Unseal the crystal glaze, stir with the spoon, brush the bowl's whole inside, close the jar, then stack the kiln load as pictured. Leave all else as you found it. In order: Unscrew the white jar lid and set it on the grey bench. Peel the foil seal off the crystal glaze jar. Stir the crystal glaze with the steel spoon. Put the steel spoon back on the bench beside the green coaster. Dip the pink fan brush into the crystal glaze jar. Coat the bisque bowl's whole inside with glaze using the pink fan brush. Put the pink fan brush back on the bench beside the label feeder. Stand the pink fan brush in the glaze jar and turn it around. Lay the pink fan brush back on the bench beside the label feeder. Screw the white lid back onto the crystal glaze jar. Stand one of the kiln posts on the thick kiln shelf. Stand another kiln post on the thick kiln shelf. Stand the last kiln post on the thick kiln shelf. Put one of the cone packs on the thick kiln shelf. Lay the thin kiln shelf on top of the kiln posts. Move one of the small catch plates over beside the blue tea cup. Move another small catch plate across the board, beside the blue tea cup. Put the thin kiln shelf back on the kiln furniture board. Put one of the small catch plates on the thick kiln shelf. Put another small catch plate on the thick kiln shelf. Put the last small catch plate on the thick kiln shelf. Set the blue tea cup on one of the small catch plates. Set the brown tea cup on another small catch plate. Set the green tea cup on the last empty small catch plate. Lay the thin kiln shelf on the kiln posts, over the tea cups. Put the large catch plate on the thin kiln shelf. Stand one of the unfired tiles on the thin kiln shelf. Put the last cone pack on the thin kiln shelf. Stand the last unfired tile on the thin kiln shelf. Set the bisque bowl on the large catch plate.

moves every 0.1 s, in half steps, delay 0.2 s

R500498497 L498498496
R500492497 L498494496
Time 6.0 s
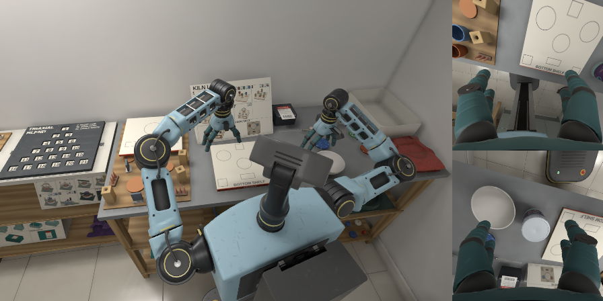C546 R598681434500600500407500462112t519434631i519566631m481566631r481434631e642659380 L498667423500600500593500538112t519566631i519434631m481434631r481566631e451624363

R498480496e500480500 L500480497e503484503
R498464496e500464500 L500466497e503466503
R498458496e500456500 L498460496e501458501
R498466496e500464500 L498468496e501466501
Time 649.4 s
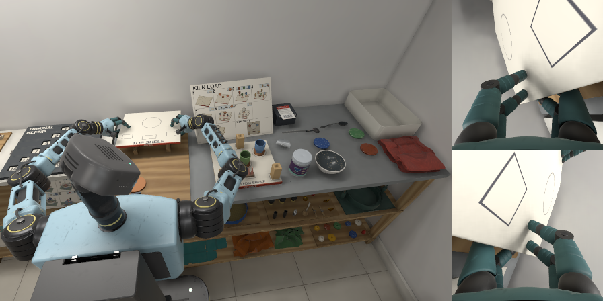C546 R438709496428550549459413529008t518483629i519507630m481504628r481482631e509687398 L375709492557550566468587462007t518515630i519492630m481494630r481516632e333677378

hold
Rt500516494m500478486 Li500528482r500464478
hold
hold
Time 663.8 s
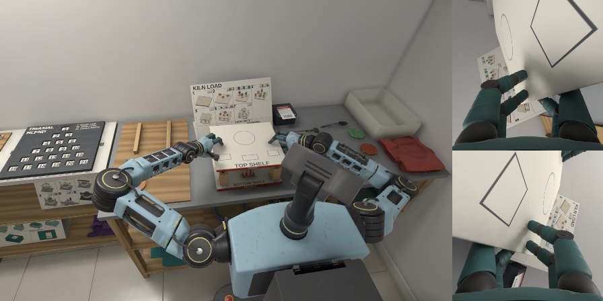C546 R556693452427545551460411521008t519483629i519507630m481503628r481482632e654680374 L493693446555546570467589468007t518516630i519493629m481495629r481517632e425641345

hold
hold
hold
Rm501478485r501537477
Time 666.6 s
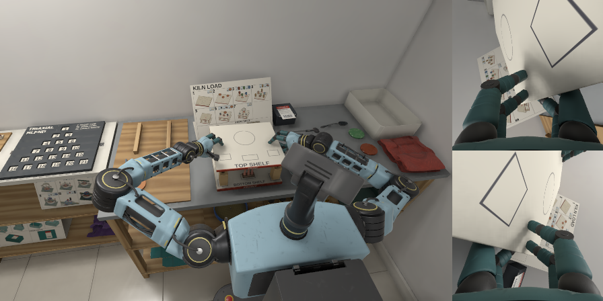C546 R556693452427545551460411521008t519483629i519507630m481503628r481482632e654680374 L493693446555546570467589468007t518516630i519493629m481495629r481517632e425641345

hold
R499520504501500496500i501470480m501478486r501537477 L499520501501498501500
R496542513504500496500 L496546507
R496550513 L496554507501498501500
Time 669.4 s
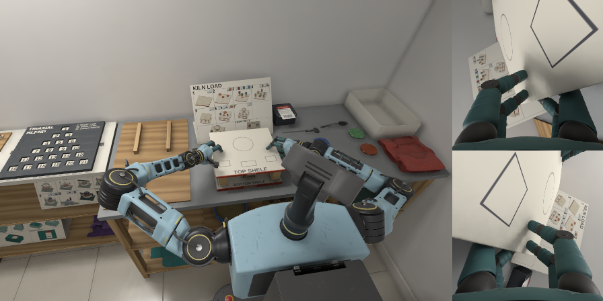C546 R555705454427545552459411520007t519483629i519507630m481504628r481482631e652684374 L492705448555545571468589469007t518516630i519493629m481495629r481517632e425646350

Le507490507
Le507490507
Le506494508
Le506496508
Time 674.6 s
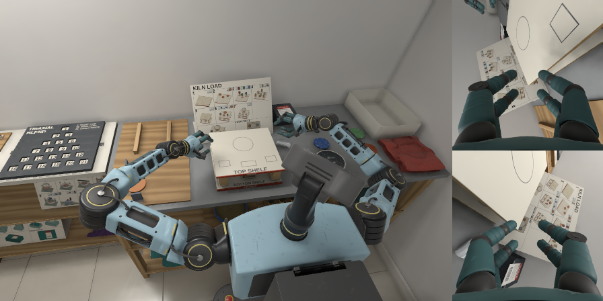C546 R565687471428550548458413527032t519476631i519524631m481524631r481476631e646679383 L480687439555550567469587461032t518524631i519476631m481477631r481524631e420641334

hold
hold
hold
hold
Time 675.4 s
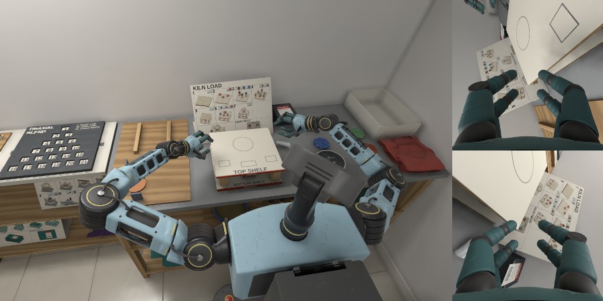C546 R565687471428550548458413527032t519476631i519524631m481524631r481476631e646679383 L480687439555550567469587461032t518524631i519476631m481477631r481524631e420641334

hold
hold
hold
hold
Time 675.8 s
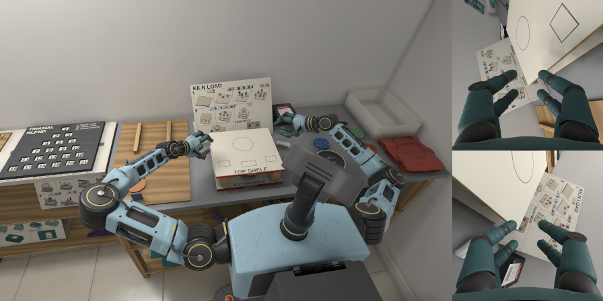C546 R565687471428550548458413527032t519476631i519524631m481524631r481476631e646679383 L480687439555550567469587461032t518524631i519476631m481477631r481524631e420641334

hold
hold
hold
hold
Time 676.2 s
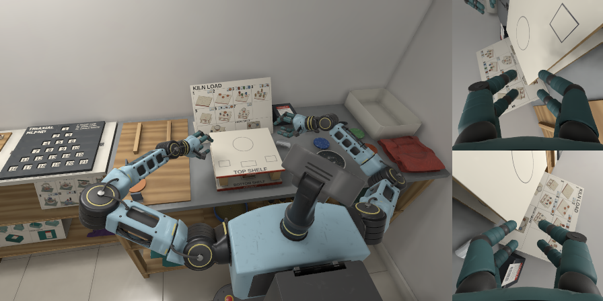C546 R565687471428550548458413527032t519476631i519524631m481524631r481476631e646679383 L480687439555550567469587461032t518524631i519476631m481477631r481524631e420641334

hold
hold
hold
hold
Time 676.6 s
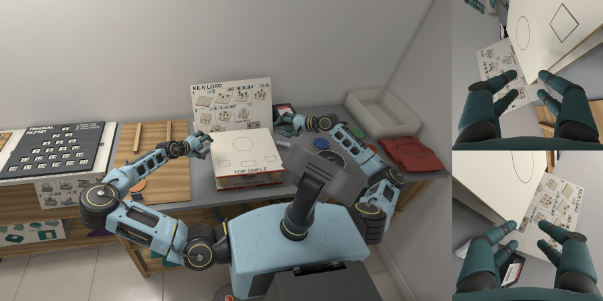C546 R565687471428550548458413527032t519476631i519524631m481524631r481476631e646679383 L480687439555550567469587461032t518524631i519476631m481477631r481524631e420641334

hold
hold
hold
hold
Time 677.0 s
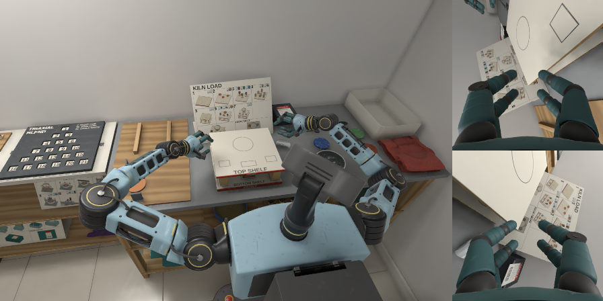C546 R565687471428550548458413527032t519476631i519524631m481524631r481476631e646679383 L480687439555550567469587461032t518524631i519476631m481477631r481524631e420641334

hold
hold
hold
hold
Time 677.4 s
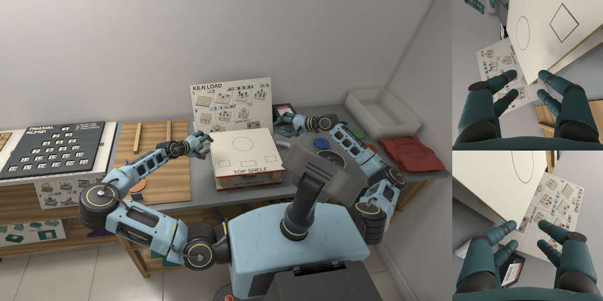C546 R565687471428550548458413527032t519476631i519524631m481524631r481476631e646679383 L480687439555550567469587461032t518524631i519476631m481477631r481524631e420641334

hold
hold
hold
hold
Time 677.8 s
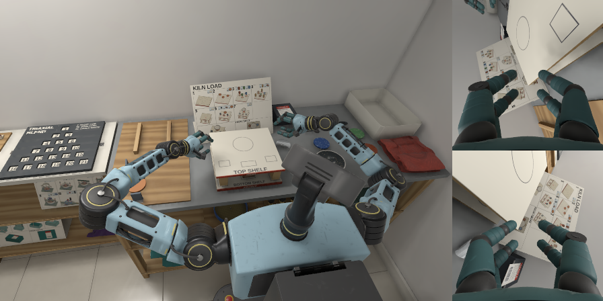C546 R565687471428550548458413527032t519476631i519524631m481524631r481476631e646679383 L480687439555550567469587461032t518524631i519476631m481477631r481524631e420641334

hold
hold
hold
hold
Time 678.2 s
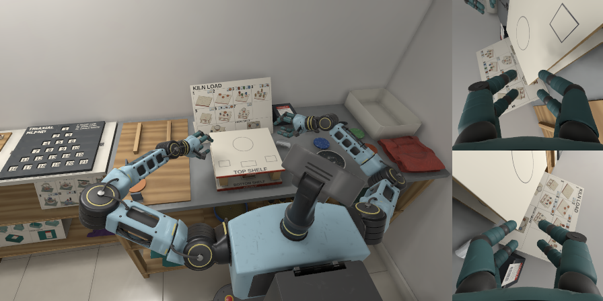C546 R565687471428550548458413527032t519476631i519524631m481524631r481476631e646679383 L480687439555550567469587461032t518524631i519476631m481477631r481524631e420641334

hold
hold
hold
hold
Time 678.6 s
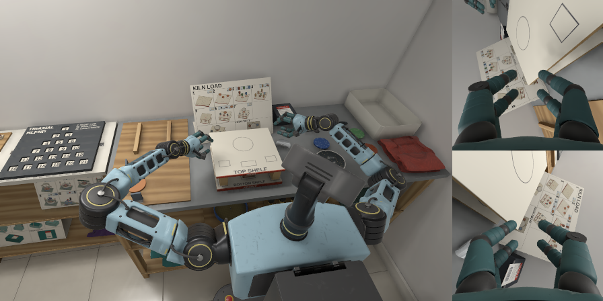C546 R565687471428550548458413527032t519476631i519524631m481524631r481476631e646679383 L480687439555550567469587461032t518524631i519476631m481477631r481524631e420641334

hold
hold
hold
hold
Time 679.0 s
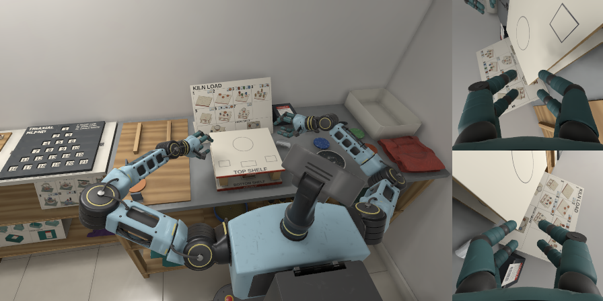C546 R565687471428550548458413527032t519476631i519524631m481524631r481476631e646679383 L480687439555550567469587461032t518524631i519476631m481477631r481524631e420641334

hold
hold
R500496497 L500496497
R500488497e497488503 L500486497e500490503
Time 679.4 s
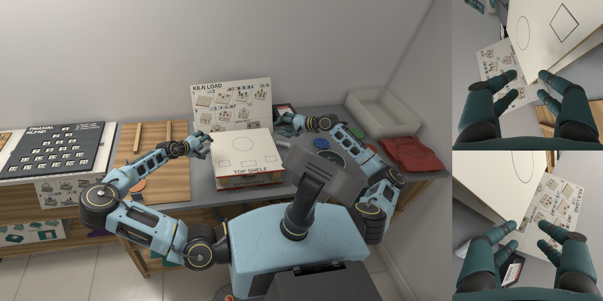C546 R565687471428550548458413527032t519476631i519524631m481524631r481476631e646679383 L480687439555550567469587461032t518524631i519476631m481477631r481524631e420641334

R500472497e497472503 L500472497e500474503
R500454497e497458503 L501454499e500458503
R500440497e496450504 L503442497e501450501
R500440497e496450504 L501440496e501448501
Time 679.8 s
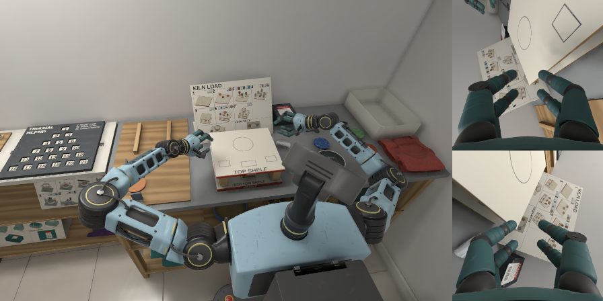C546 R565684471428550548458413527032t519476631i519524631m481524631r481476631e646675383 L480684439555550567469587461032t518524631i519476631m481477631r481524631e420637334

R501448499e497450503 L500446497e501450501
R501454499e497454503 L500452497e500454503
R501454499e499454501 L501454499e500454503
R500452497e497454503 L501452499e500454503
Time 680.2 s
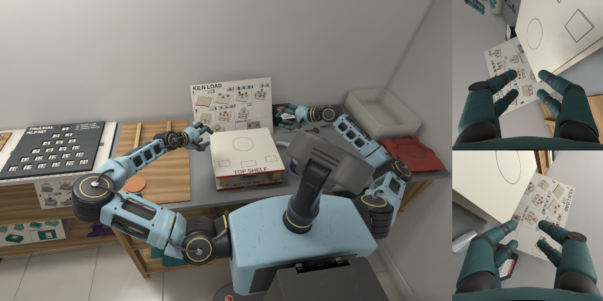C546 R565673471428550548458413527032t519476631i519524631m481524631r481476631e646666383 L480673439555550567469587461032t518524631i519476631m481477631r481524631e421628333

R500452497e497454503 L500454497e500454503
R500458497e497456500 L500460497e499456504
R500472497e497464500 L501472496e500464506
Le500480506
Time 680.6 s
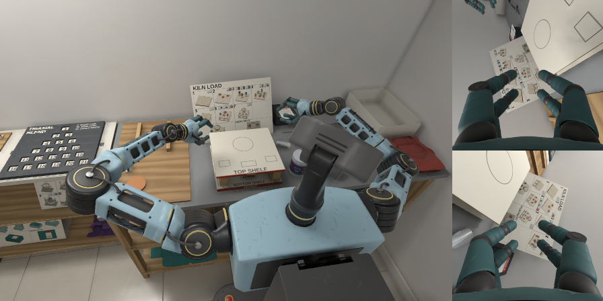C546 R565665471428550548458413527032t519476631i519524631m481524631r481476631e646657383 L480665439555550567469587461032t518524631i519476631m481477631r481524631e421619333

hold
R501498499
hold
hold
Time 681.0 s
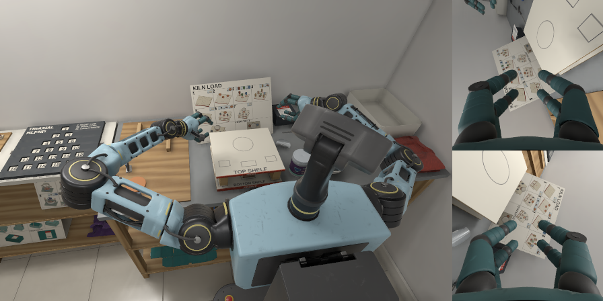C546 R565663471428550547458413527032t519476631i519524631m481524631r481476631e646655383 L481663439555550567469587461032t518524631i519476631m481477631r481524631e420617334

hold
B503500499
B513500496
B526500492
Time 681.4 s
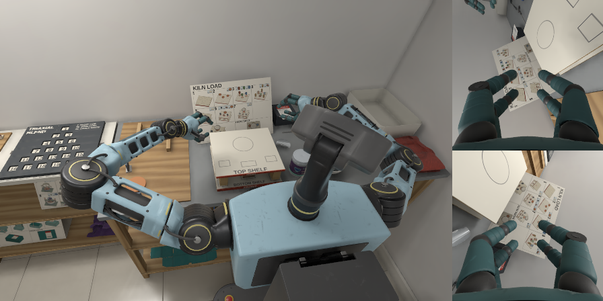C546 R565663471428550548458413527032t519476631i519524631m481524631r481476631e646655383 L481663439555550567469587462032t518524631i519476631m481477631r481524631e420617334

B535499489
B538499489
B534500490
B524500493
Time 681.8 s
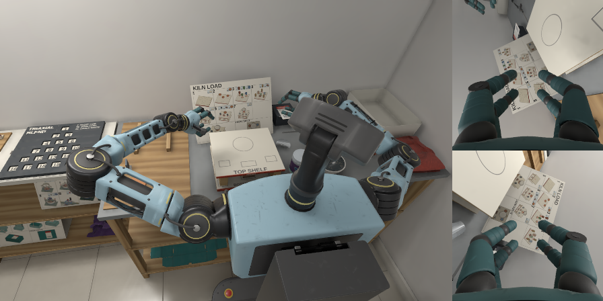C546 R568663482429550549459413528032t519476631i519524631m481524631r481476631e647655394 L482663452556550566468587462032t518524631i519476631m481477631r481524631e420617352

hold
hold
hold
hold
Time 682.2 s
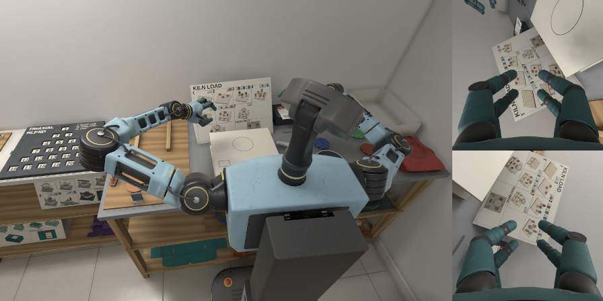C546 R570663490430550551459413529032t519476631i519524631m481524631r481476631e648654398 L484663462558550565467587463032t518524631i519476631m481477631r481524631e419617358

hold
hold
hold
hold
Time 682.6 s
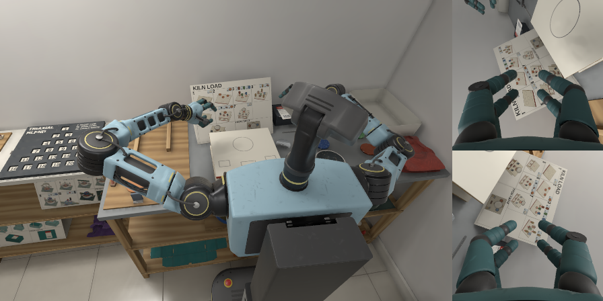C546 R570663490430550550459413529032t519476631i519524631m481524631r481476631e647655398 L484663462557550565467587463032t518524631i519476631m481477631r481524631e419617359

hold
L500498497
hold
hold
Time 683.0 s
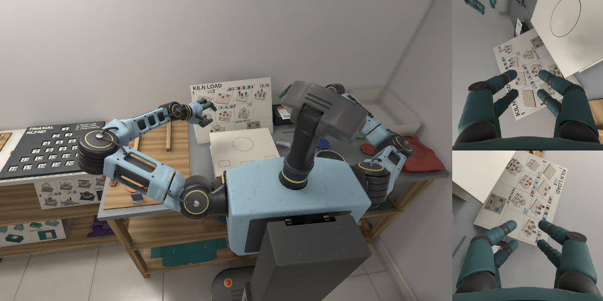C546 R570663489430550551459413529032t519476631i519524631m481524631r481476631e647655398 L484663461557550565467587463032t518524631i519476631m481477631r481524631e419617359

hold
hold
R536510465486504485500 L463518475495512514500t500506500i500494500m500494500r500506500e483538482
R570522437474510472500 L425542455490524529500t500518500i500482500m500482500r500517500e473570465
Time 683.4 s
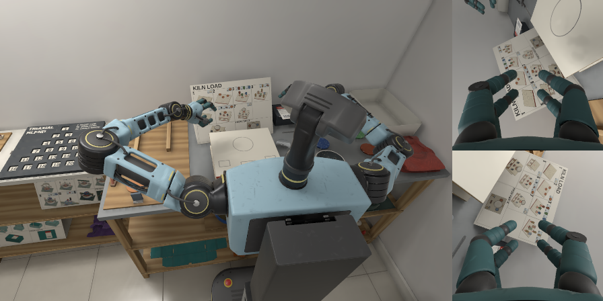C546 R570663489430550551459413529032t519476631i519524631m481524631r481476631e647655398 L484663462557550565467587463032t518524631i519476631m481477631r481524631e419617359

R593530417464512462500 L393558439485532538500t500528500i500472500m500471500r500528500e471582455
R597532413461512460500 L386562435484534539500i500476500e481568464
R600534412459512458500 L386562435482534541500e488548471
R602536417459514458500 L389564438484534542500
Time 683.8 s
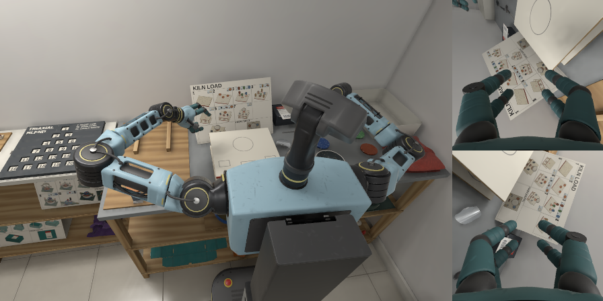C546 R582667479442568545448426544032t519476631i519524631m481524631r481476631e655649391 L471670454557563553448577464071t518545632i519458632m481458632r481542632e414630351

R602536417459514458500 L390564439484534542500
R601536414459512458500 L392562438484534542500
R600534412458512457500 L392562435481534542500
R600534412458512457500 L392562435481534542500
